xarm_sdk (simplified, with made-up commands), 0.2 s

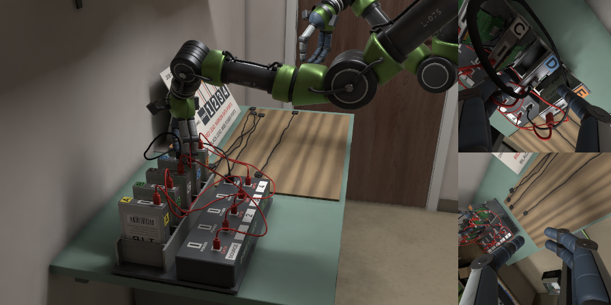R 470 -222 323, 27 28 -92, -52 -77 -38, 32, tips 0 -25 146, 12 24 147, -12 24 147. L 721 164 177, -1 14 -99, 63 -77 -11, 73, tips 0 46 145, 12 -47 146, -12 -42 147. Base. Camera 312 1192 690, 25 -87 -43, -96 -27 -2
right.set_servo_cartesian([470.3, -222.3, 322.7, -157.7, -3.5, -35.3])
right.set_gripper_position(215)
right.move_thumb(0.0, -25.1, 145.6)
right.move_index(11.5, 24.0, 146.7)
right.move_middle(-11.5, 23.9, 146.6)
left.set_servo_cartesian([721.1, 163.5, 176.6, -173.5, -4.6, 39.0])
left.set_gripper_position(491)
left.move_thumb(0.0, 45.9, 145.4)
left.move_index(11.5, -46.6, 146.2)
left.move_middle(-11.5, -41.6, 146.8)
base.move(0.0, 0.0, 0.0)

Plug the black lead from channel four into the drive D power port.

right.set_servo_cartesian([469.5, -222.2, 323.0, -157.7, -3.6, -35.3])
right.move_thumb(0.0, -25.5, 145.6)
right.move_index(11.5, 23.6, 146.8)
right.move_middle(-11.5, 24.2, 146.7)
left.set_servo_cartesian([720.8, 164.2, 193.6, -173.5, -4.6, 39.0])
left.set_gripper_position(463)
left.move_thumb(0.0, 42.5, 145.1)
left.move_index(11.5, -42.8, 146.3)
left.move_middle(-11.5, -42.2, 146.8)
base.move(0.1, 0.0, 0.0)
